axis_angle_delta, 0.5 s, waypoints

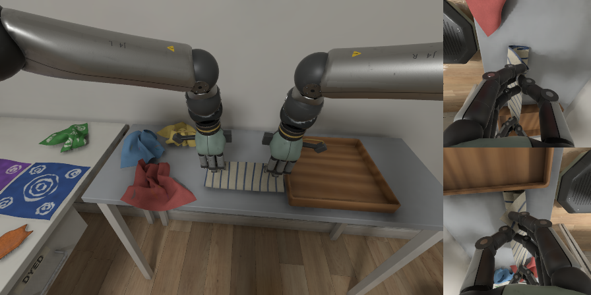R 581 -106 98, 14 8 -99, -99 2 -14, 0, tips 0 -7 145, 23 -6 144, 0 9 149, -23 -3 144. L 581 65 100, 13 -8 -99, 99 0 13, 0, tips 0 7 146, 23 6 144, 0 -8 149, -23 2 145. Base. Camera 140 8 551, 75 7 -66, 9 -100 0

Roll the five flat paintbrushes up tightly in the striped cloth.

right position: 0.8 0.0 0.1; rotation: 0.07 1.00 -0.06 2.0; thumb: 0.0 1.1 -0.5; index: 0.0 0.0 0.0; middle: 0.0 -1.3 -0.5; ring: 0.0 -0.1 -0.1
left position: 0.8 -0.1 0.3; rotation: 0.04 1.00 -0.01 1.7; thumb: 0.0 -1.3 -0.6; index: 0.0 -0.1 0.0; middle: 0.0 1.3 -0.5; ring: 0.0 0.0 0.0
base: 0.0 0.0 0.0
